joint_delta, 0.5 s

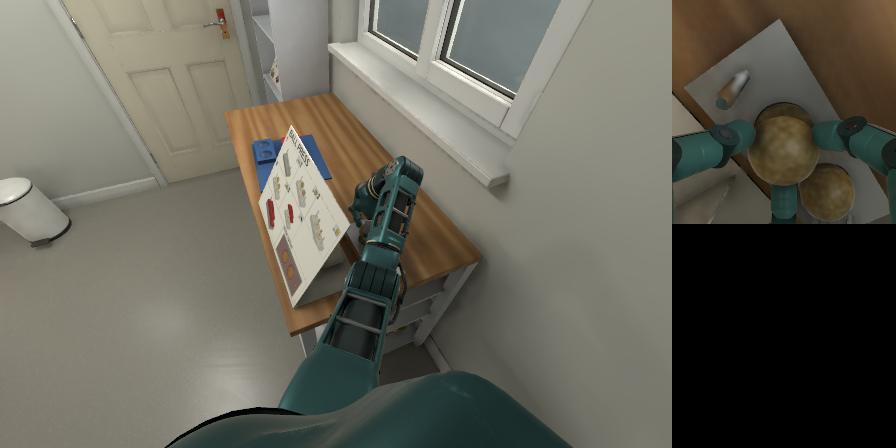R joints 64 52 58 37 -93 119, 390 -488 74, -1 0 -100, -100 -8 1, 43, tips 0 -30 152, 26 15 151, -26 15 152. Torso joints 575. Base. Head -45 49. Camera 86 -56 688, 47 -47 -75, -70 -71 0

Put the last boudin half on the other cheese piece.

R501494496501509493485t500504499i497495499m503497499 B500500500 E501500
